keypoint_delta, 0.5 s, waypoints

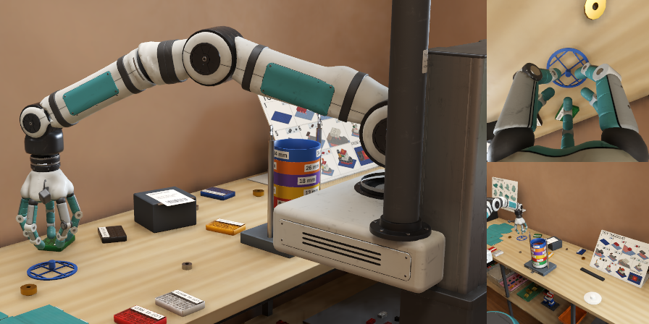R -403 570 1595, 1 100 0, -73 1 68, 48, tips 0 -31 147, 31 -10 147, 19 26 147, -19 26 147, -31 -10 147. Base. Camera 646, 0 25 97, 100 0 0

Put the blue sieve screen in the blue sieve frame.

R500549500484500513513499487t500512500i490504500m494491500r505492500l509504500 B500500500
